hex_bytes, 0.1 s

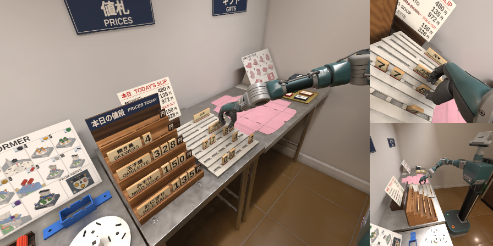R 155 459 679, -8 99 9, -63 -12 77, 22, tips 15 28 124, 24 65 125, 7 65 125, -10 40 66, -22 39 59. Base. Camera 519, -5 54 84, 100 9 0

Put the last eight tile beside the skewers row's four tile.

8077FA828800800800C5D800800800800800800800800800800800800800800800800800800
